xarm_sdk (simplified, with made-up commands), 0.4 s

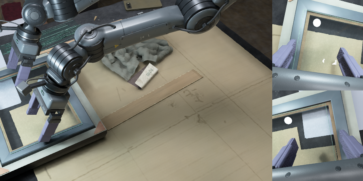R 718 -114 73, 50 9 -86, 1 -100 -9, 94. L 716 108 69, 50 -1 -86, 2 -100 2, 94. Base. Camera 759 754 795, -33 -62 -71, -88 47 0
right.set_servo_cartesian([718.1, -113.5, 73.5, -173.9, -30.0, -2.4])
right.set_gripper_position(850)
left.set_servo_cartesian([715.6, 107.8, 69.0, 178.5, -30.1, 1.9])
left.set_gripper_position(850)
base.move(0.0, 0.0, 0.0)

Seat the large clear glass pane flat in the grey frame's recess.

right.set_servo_cartesian([716.8, -114.0, 66.5, -173.9, -30.0, -2.4])
left.set_servo_cartesian([714.9, 98.9, 66.9, 178.1, -30.0, 2.0])
base.move(-0.1, 0.1, 0.0)
